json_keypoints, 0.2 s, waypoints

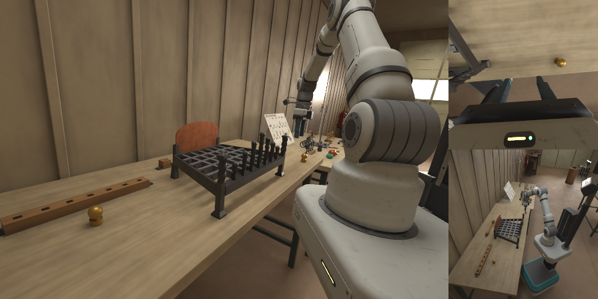R 9 -603 167, -1 0 -100, -58 -82 1, 56. Base. Camera 339 382 329, 2 -97 -26, -100 -4 7
{"arm": {"points": [10.4, -603.0, 286.7, 31.1, -572.1, 166.4, -13.0, -634.6, 167.0]}, "base": [0.0, 0.0, 0.000]}

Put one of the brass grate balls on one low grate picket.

{"arm": {"points": [-44.1, -676.3, 231.8, -26.0, -649.1, 110.2, -70.0, -711.5, 113.7]}, "base": [0.0, -0.1, 0.000]}
